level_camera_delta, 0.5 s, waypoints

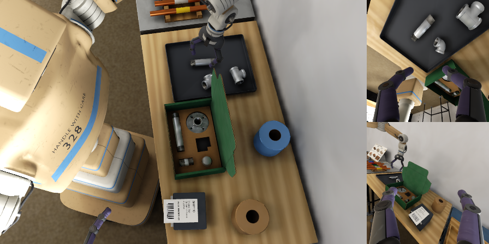R -143 833 3, 76 7 65, 63 -29 -72, 126, tips 0 -74 146, 0 74 147. L 82 1011 610, -19 98 -11, 81 10 -58, 62, tips 0 39 146, 0 -39 147. Base. Camera 1181, 1 94 34, 100 -1 0

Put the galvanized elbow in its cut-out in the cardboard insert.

R499500500500500500500 L533598483515464515501t500500500i500499500 B500500500
